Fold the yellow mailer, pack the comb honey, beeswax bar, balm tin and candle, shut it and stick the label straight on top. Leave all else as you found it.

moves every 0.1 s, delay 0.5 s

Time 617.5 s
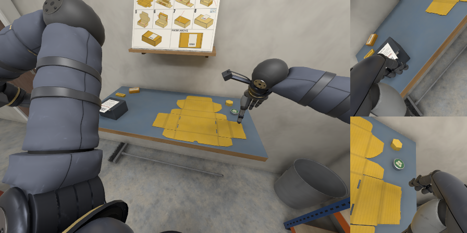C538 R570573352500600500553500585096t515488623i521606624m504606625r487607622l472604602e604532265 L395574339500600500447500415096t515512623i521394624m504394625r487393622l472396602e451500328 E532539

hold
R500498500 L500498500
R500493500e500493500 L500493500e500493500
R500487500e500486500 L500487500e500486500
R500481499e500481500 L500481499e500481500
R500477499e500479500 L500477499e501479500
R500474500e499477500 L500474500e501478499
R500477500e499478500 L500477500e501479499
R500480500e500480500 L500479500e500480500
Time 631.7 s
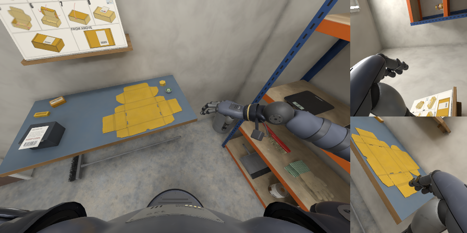C551 R542606332472594519423466554096t515488623i521606624m504606625r487607622l472604602e635568258 L386557310529533590416553507096t515512623i521394624m504394625r487393622l472396602e384604224 E500552

L548473526510507482500e489491524
L538471528509503481500e490491526
L530473529506499482500e491490525
L524479531503495484500e492489524
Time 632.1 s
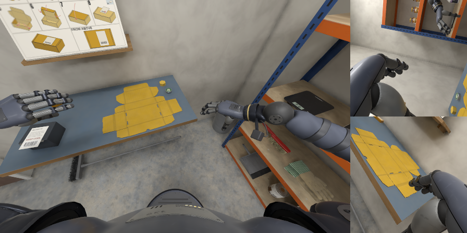C551 R542606332472594519423466554096t515488623i521606624m504606625r487607622l472604602e635568258 L412572321547550573419557513096t515512623i521394624m504394625r487393622l472396602e376594222 E500552

L519487531499493487500e493488522
L515495531496491490500e493487520
L511503530493489492500e493485516
L508511529491488495500e494485515
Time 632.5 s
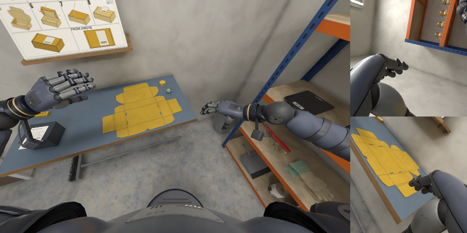C551 R542606332472594519423466554096t515488623i521606624m504606625r487607622l472604602e635568258 L430561333560528575437574523096t515512623i521394624m504394625r487393622l472396602e371589233 E500552

L505517527489488498500e495485514
L503521524487488499500e495486512
L503524520485488501500e496486512
L503527514484490502500e497488510
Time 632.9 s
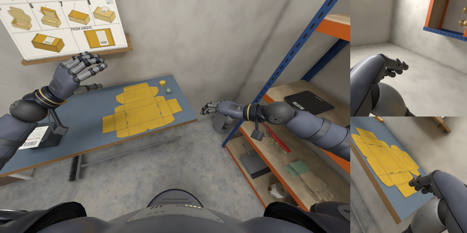C551 R542606332472594519423466554096t515488623i521606624m504606625r487607622l472604602e635568258 L437560349552525581447585508096t515512623i521394624m504394625r487393622l472396602e368583241 E500552

L503526509485492502500
L504525504485494503500
L507524499485496503500e498492507
L509523495486498503500e500497506
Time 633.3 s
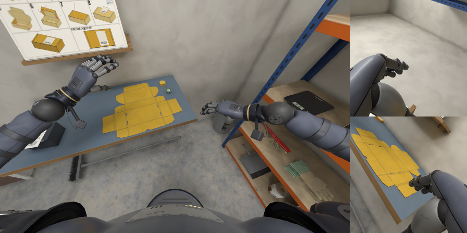C551 R543606332472594519423466554096t515488623i521606624m504606625r487607622l472604602e635568258 L438569358539540583448584484096t515512623i521394624m504394625r487393622l472396602e366577247 E500552

L511522492486500503500e500497506
L511519490487501503500e500496506
L512518488488503503500e500496505
L512517486488504503500e500496505
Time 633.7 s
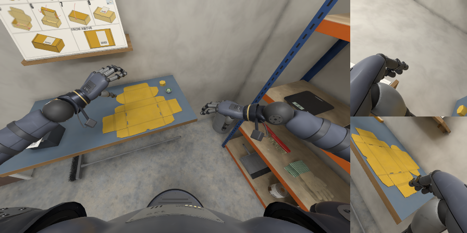C551 R542606332472594519423466554096t515488623i521606624m504606625r487607622l472604602e635568258 L439581360530560575447575461096t515512623i521394624m504394625r487393622l472396602e365573250 E500552

L512515485488505503500e500496505
L512514484489505503500e500497505
L512513484490505503500
L511511483491506503500
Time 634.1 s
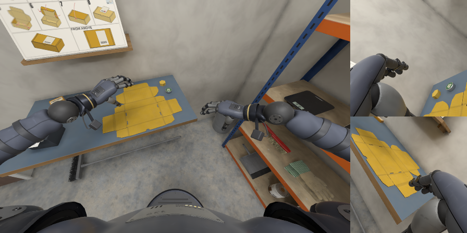C551 R542606332472594519423466554096t515488623i521606624m504606625r487607622l472604602e635568258 L444591355528575561443563448096t515512623i521394624m504394625r487393622l472396602e365572253 E500552

L510509483492506502500
L509509484492506502500
L509508485493505502500
L508506485494505502500e500496503
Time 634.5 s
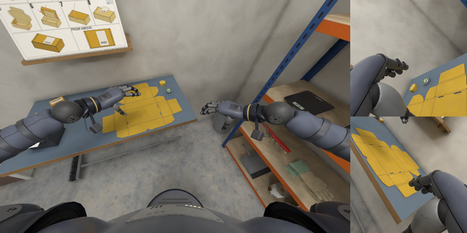C551 R542606332472594519423466554096t515488623i521606624m504606625r487607622l472604602e635568258 L450599346528586543435550442096t515512623i521394624m504394625r487393622l472396602e365570255 E500552

L507505486494505501500
L505504488495504501500
L504504490496504501500
L504503492497503501500
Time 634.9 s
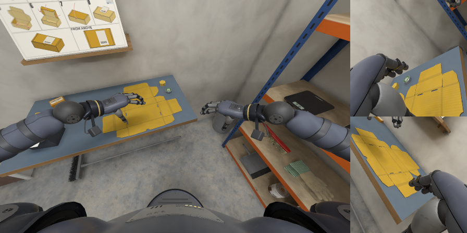C551 R542605332472594519423466554096t515488623i521606624m504606625r487607622l472604602e635568258 L454602340528590532430542443096t515512623i521394624m504394625r487393622l472396602e365570256 E500552

L503502494497503501500
L502501495
L501500498499501500500
L500500499
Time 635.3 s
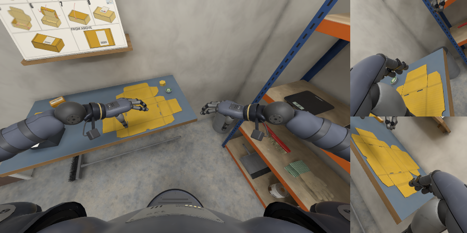C551 R542606332472594519423466554096t515488623i521606624m504606625r487607622l472604602e635568258 L456605334528593523424536445096t515512623i521394624m504394625r487393622l472396602e365569257 E500552

hold
hold
hold
B502500508
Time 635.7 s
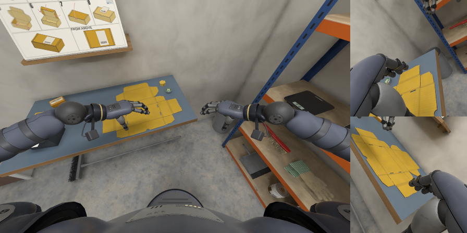C551 R542606332472594519423466554096t515488623i521606624m504606625r487607622l472604602e635568258 L457605332528594519423534446096t515512623i521394624m504394625r487393622l472396602e365569257 E500552

B506500522
B511500538
R498501502 L498501501 B515501552
B517501562
R498500501500499500500 B518501566
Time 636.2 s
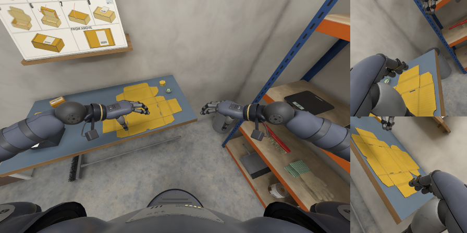C551 R542606332472594520423466554096t515488623i521606624m504606625r487607622l472604602e635568257 L457605332528594520423534446096t515512623i521394624m504394625r487393622l472396602e365569259 E500552

B519501566
B518501564
B515501556
B512501544
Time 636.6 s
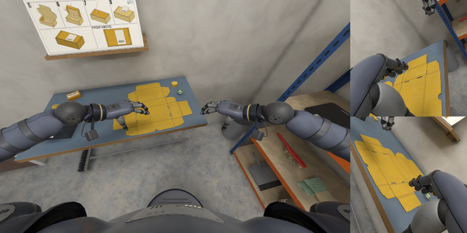C551 R542606332472594519423466554096t515488623i521606624m504606625r487607622l472604602e635568253 L457605331528594519423534446096t515512623i521394624m504394625r487393622l472396602e366569259 E500552

B509500529
R502499498 L501499499 B504500513
R503500498500501500500 L502499500
hold
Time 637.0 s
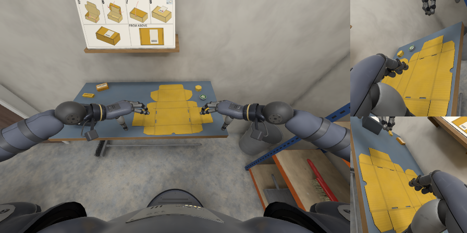C551 R542606332472594519423466554096t515488623i521606624m504606625r487607622l472604602e635568254 L457605331528594519423534446096t515512623i521394624m504394625r487393622l472396602e366569258 E500552

hold
hold
R499500501
hold
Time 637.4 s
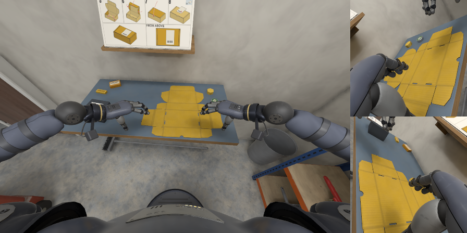C551 R543606332472594519423466554096t515488623i521606624m504606625r487607622l472604602e634568258 L457605332528594519423534446096t515512623i521394624m504394625r487393622l472396602e365569257 E500552

hold
hold
Lt511493502i500495498m500498500
Lt543468499i502485493m500490498r499495498l499499499
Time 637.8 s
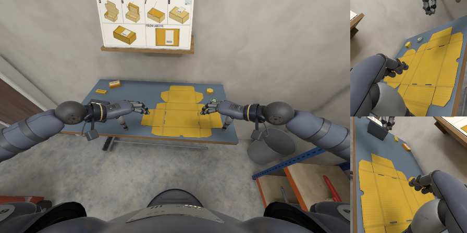C551 R543606332472594519423466554096t515488623i521606624m504606625r487607622l472604602e635568257 L457605332528594519423534446096t515512623i521394624m504394625r487393622l472396602e365569257 E500552

Lt559437483i504470481m500476494r498486495l496494496
Lt544415463i505472479m500462483r497472485l492487490
Lt500415453i504477479m500466480r496470481l491485487
Lt482446468i502490489m501484488l492488488
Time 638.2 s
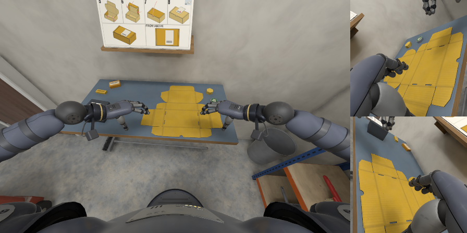C551 R542606332472594519423466554096t515488623i521606624m504606625r487607622l472604602e635568258 L457605332528594520423534446096t522508624i521391623m504392625r487393622l472396602e365569257 E500552

Lt481475485m501492492r498490490
Lt491492496i500497497m500496496r499495494
Lt494496498l499496496
Rt511507502i500505498m500502500 Lt496498500r500497497
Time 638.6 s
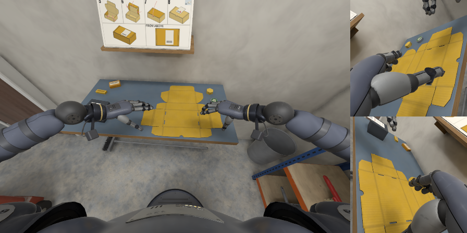C551 R542606332472594519423466554096t515488623i521606624m504606625r487607622l472604602e635568258 L457605332528594520423534446050t578424591i526362604m504355610r484365608l465385595e365569257 E500552

Rt543533499i502515493m500510498r499506498l499501499 Lt498498499i500500499
Rt559563483i504530481m500524494r498514495l496506496 Li500500499r500498497l499498497
Rt544584463i505529479m500538483r497527485l492513490 Li500500499r500499498l499498497
Rt500585453i504523479m500534480r496529480l491515487 Lt499499500i500500499r500501500
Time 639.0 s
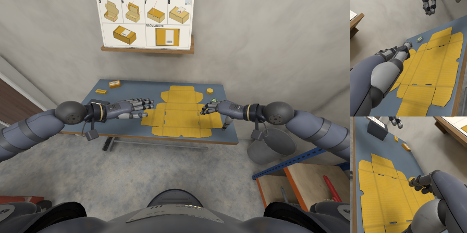C551 R542606332472594519423466554096t515488623i521606624m504606625r487607622l472604602e635568258 L457605332528594520423534446030t558398576i526358599m504347602r482356599l461381590e365569257 E500552

Rt483555467i502510489m501516488l492512488 Lt500500499i500500499
Rt480525486m501508492 Li501496495
Rt489507498i500500499r499504496 Lt499500500
R501501501t494503499i500500499r500503497l499504496 L501501500
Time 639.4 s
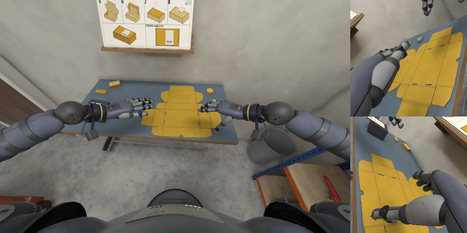C551 R542606332472594519423466554062t580562599i526637605m504640614r485628612l466612597e635568258 L457605332528594520423534446028t556396575i526360602m504347602r482354596l460379588e365569257 E500552

R508510509500498500500t496503498i500500499 L514512504500498500500t500500501
R518523520500496500500i501504495r500501499 L530526509499497501500t500499500
R523530526500495500500l499502497 L539534513499496501500t501500500
R525531528500495500500t501500500l499502497 L541535514500495501500t499500500
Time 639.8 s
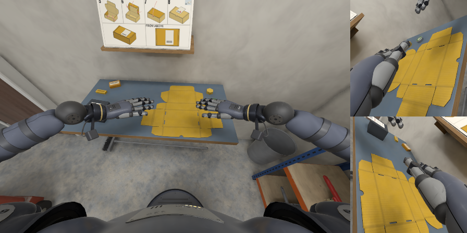C551 R543606332472594519423466554030t558602576i526640601m505653603r482643599l461619590e635568258 L457605332528594520423534446028t556396574i526360601m504347602r482356597l460379588e365569257 E500552

R525530526500495500500 L540534511500495501500t499500500
R524529525500494500500t499500500i500503496 L539533510500496501500t499500500
R523529526501494500500t497501500 L539534511499496501500t501500500
R523530527501495500500t496501500 L539535512499496501500
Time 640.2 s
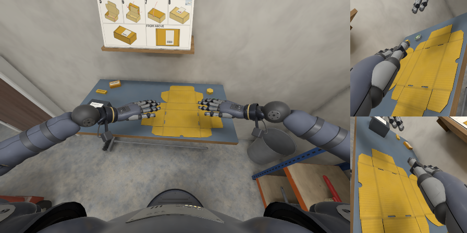C551 R550616340471594518420466550028t556604574i527640601m505653602r483645597l461621588e633571259 L470617336526595520425533442028t556396574i527360601m504347602r482355597l460379588e372582265 E500552

R525530527500495499500t499500500 L540535512500496501500
R525529526500495499500 L539534511500495501500
R524529526501495499500 L531530508500496501500t501500500
R524529526501495499500t501500500 L521525505
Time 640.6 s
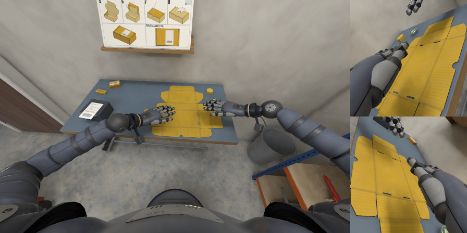C551 R560627351469594515417465543028t556604574i527641601m505653602r482645597l460621588e628581264 L486630341524595520428531437028t555396574i527360601m504347602r482355597l460379588e389601274 E500552

R522527524500496499500 L511519503501499500500
R520525522500497499500 L503514502t499500500
R518522519500497499500 L499510500t498499500
R511513511500498499500 L499506500
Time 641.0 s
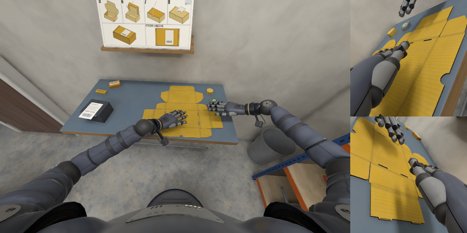C551 R570640362468594513413465536028t555604574i526641601m505653602r482645597l460621588e619590274 L502645345521596520432529433028t556396574i527360601m504347602r482355597l460379588e407614277 E500552

Lt499500500
hold
L500499499
hold
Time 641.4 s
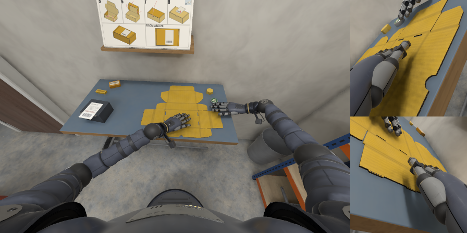C551 R579651372467594511411465531028t555604574i526641601m505653602r482645597l460621588e606593288 L505652346520596521433529432029t557397574i527360601m504347602r482355597l460379588e411617276 E500552

hold
L499501500t499499500
L499503500
L499504500499500500500
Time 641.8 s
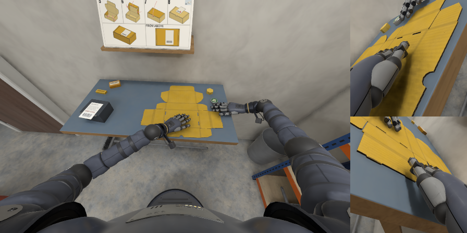C551 R580652373468594511411466530028t555604574i526641601m505653602r482645597l460621588e605592291 L505652346520596521433529432029t556396574i527360601m504347602r482355597l460379588e411617276 E500552

L500505500
L500505500t501500500i500498496
L500505500
Lt499500500i500498497
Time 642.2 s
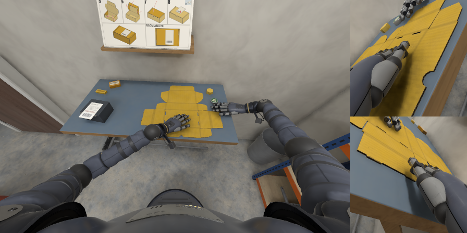C551 R580653373468594511411466530028t555604574i526641601m505653602r482645597l460621588e605592290 L504653346521596521433529432028t556396574i527359600m504347602r482355597l460379588e411617275 E500552

L500504500t497499500i500498497
L499504500i500499497
L499504500t499500500i500499496r500499500
Lt501501500m501502501
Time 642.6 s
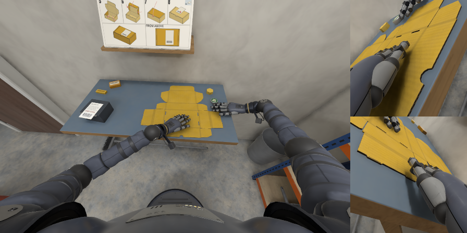C551 R580652373468594511411466530028t555604574i526641601m505653602r482645597l460621588e605593290 L505654346521595521433530432030t557396574i527357598m504346601r482355597l460379587e411617275 E500552

L500503500i500501499r500501501
Li500502500m500503503r500500501
Li500502503m500504505r500501501
L500504499i500500502m500505506r500502502
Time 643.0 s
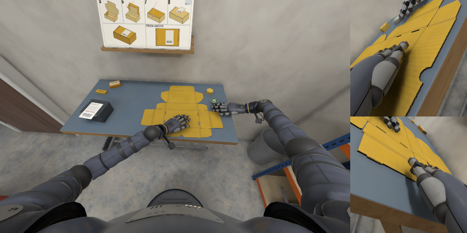C551 R580653373468594511411466530028t555604574i526641601m505653602r482645597l460621588e605593290 L504654346522595521433530432030t554395574i527356596m504345600r482354596l460379587e411617275 E500552

Li500500502m500503504l500497496
L500505499i500501502m500503504r500502503
L500505500
L499505500m500504505r500503503l499498498
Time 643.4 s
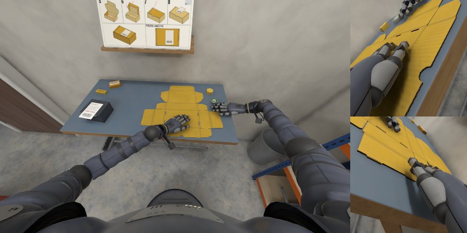C551 R580653373468594511411466530028t555604574i526641601m505653602r482645597l460621588e605593290 L505655346521595521433530432031t555396574i527357595m505345599r482354596l460378587e411617275 E500552

L500506500i500502503m500505506r500504504
Lm500505506l499498498
L499506499m500506507r500503503
hold
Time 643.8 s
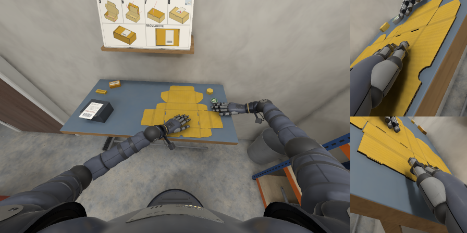C551 R580652373468594511411466530028t555604574i526641601m505653602r482645597l460621588e605593291 L505655346522595522433531432031t555396574i527356595m504345599r482354596l461378586e412617275 E500552

Lm500506507
hold
Lm500507507r500503503
L499506495
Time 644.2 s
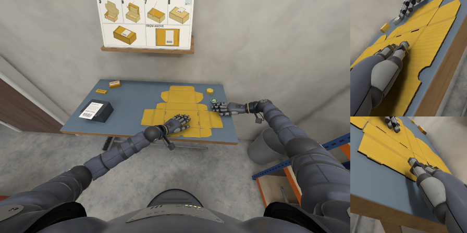C551 R580652373468594511411466530028t555604574i526641601m505653602r482645597l460621588e605593291 L505655347523595523433532433031t555396574i527356596m504345600r482355597l460376585e411617274 E500552

L499507488497499502500m500507508r500503504
L499507482497498502500i501502502m501507508r501504505
L499506478r501503504
L500507478498499503500
L500507479498498502500i501502503m502508509r502504504
L500507479497499502500
L499507479497499503500
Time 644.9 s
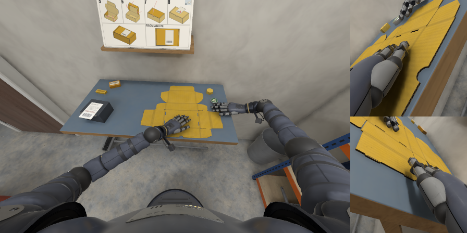C551 R580653373468594511411466530028t555604574i526641601m505653602r482645597l460621588e605593290 L505655343522595523435532431031t555396574i526356596m503345600r481355597l460376585e411619270 E500552

L499507479497499503500i501505505m503508508
L499507478497499502500i500506506
L499508478497499502500i500505504r501504504
L499508479497499503500i501502501m502509509
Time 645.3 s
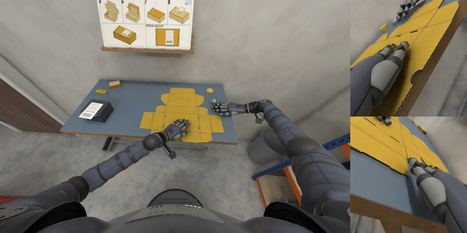C551 R580653373468594511411466530028t555604574i526641601m505653602r482645597l460621588e605593290 L505655335522595524436532430031t555396574i527356596m503345601r482355597l460376585e411622263 E500552

L500507483r501504504
L500507490i501503503r501503504
L499508496
Lr500503504
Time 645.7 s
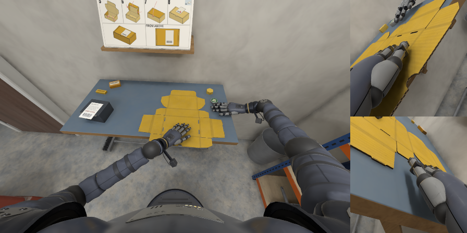C551 R580653373468594511411466530028t555604574i526641601m505653602r482645597l460621588e605592290 L505655327522594525438533429030t555396574i527357598m504346601r483356598l460376585e411624256 E500552

hold
L499508498496500503500
Lr500503503
Li500503504
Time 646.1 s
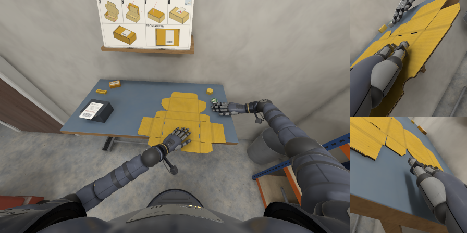C551 R580652373468594511411466530028t555604574i526641601m505653602r482645597l460621588e605593291 L505655323521594525439533428030t555396574i527357597m504346601r483356598l460376585e411624252 E500552

L500508496496499503500
L503508493496496503500
L505508490496493502500i500501502
L505507489496492502500m502509510r500503503
L504507490497494503500
Li501501502
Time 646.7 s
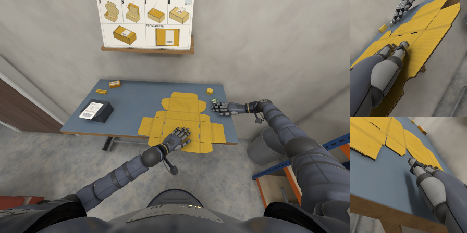C551 R580652373468594511411466530028t555604574i526641601m505653602r482645597l460621588e605593291 L505655323521594525439533428030t555396574i527357597m505346601r483356598l460376585e411625252 E500552

Li501502502m502509510
Lm502510510
hold
Li502501501m502511510
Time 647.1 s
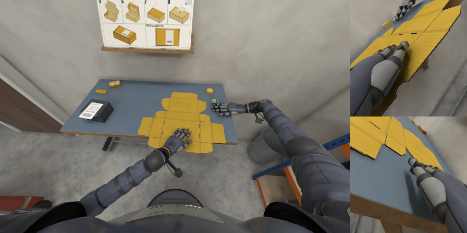C551 R580653373468594511411466530028t555604574i526641601m505653602r482645597l460621588e605593290 L507655320519595526447532422031t555396574i526356597m504346601r482355597l460376585e417628245 E500552

Lm502509509
L501508496496499502500i502501500m501510509
L503508494496496502500i502501500m501509509r501502503
L505508493496494503500i502500499
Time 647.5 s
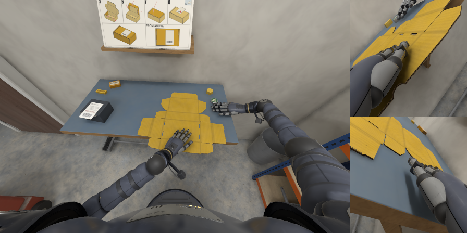C551 R580652373468594511411466530028t555604574i526641601m505653602r482645597l460621588e605592290 L507655319518594527448533421030t555396574i526357598m505346602r482356598l460376585e418628244 E500552

L506507492496493503500i502500499r501502503
L505507492496494503500i502501499r501501502
Li502500498
L500507497497500502500i502499497m501510510
